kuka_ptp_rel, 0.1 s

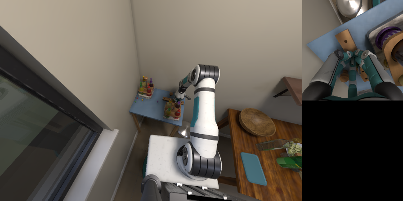R joints 3 61 87 0 32 -93, 640 -27 45, 0 0 -100, 0 100 0, 9, tips 0 -12 147, 12 -4 147, 8 10 147, -7 10 148, -12 -4 147. Torso joints 862. Base. Camera 14 194 945, 55 6 -83, 10 -99 0

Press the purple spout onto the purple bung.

GRIP(0.0)
SET_thumb({thumb_x 0.0, thumb_y 3.0, thumb_z -1.7})
SET_index({index_x -4.8, index_y 1.8, index_z -2.6})
SET_middle({middle_x -2.8, middle_y -3.7, middle_z -2.8})
SET_ring({ring_x 1.4, ring_y -1.1, ring_z -2.6})
SET_little({little_x 4.5, little_y 1.8, little_z -2.1})
